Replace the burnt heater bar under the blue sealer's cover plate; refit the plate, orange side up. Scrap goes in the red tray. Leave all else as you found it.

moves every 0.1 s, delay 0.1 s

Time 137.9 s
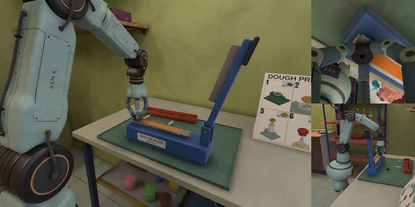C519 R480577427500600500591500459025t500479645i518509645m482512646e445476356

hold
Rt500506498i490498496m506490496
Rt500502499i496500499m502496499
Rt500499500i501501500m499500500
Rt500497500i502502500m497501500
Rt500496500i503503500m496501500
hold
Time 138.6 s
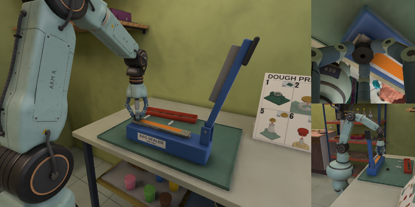C519 R479577427500600500591500459030t500477646i521510646m481513646e445475356

hold
Rt500499500i502502500m498501500
Rt500498500i502502500m497501500
Rt500498501
Rt500498501i501502501
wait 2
R500492500500499500500
R500485500500498500500t500498500i501500500m499500501
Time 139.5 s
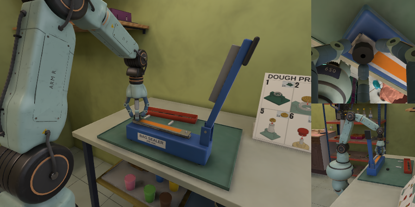C519 R479577427500600500591500458040t500472647i524514647m476515646e445475356

R502484500500492500500
R507486500500485500500t500499500
R519492501499482500500
R531498502499483500500
R538501502499483501500
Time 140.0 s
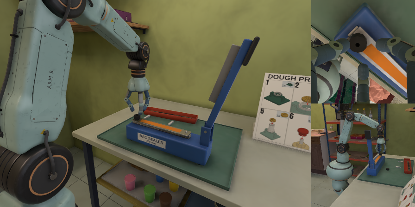C519 R483569427500600500597500477042t500470647i525514647m475515647e445475355

R540501502500482501500
R541501502500482500500
R540501502500482499500
R540501502500482499500
R540501502500482500500
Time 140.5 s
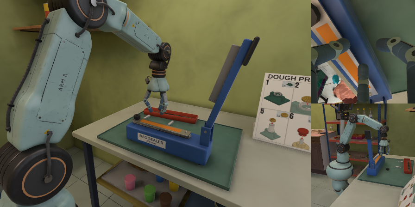C519 R505570429499600499599501510042t500470647i525514647m475515647e455480363

R537502502499482500500
R533504502499482500500
R528508501500482500500
R523513501500482500500
R517521501500483500500
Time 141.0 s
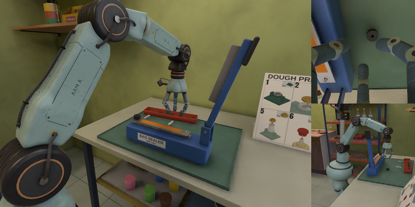C519 R524572430498600498590503544042t500470647i525514647m475515647e467488370

R512528501500483500500
R507533501500482500500
R502533500500482500500
R500527500500486500500
R500520500500487500500
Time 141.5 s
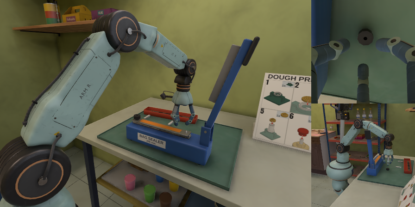C519 R530587430499600497571503571042t500470647i525514647m475515647e473493374

R500511500500476500500
R500504500501464501500
R500502500501457502500
R500502500500456501500
R500502500500456501500
